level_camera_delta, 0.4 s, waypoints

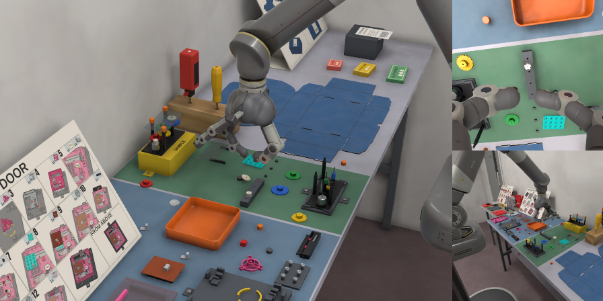R 65 877 1474, 0 100 0, -84 0 55, 16, tips 0 -21 158, 30 124 157, 0 18 160, -30 124 157. Base. Camera 1002, 1 50 86, 100 -1 0

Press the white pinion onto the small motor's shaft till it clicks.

R500537501500499501501t500500500i500500500m500501501r500500500 B500500500
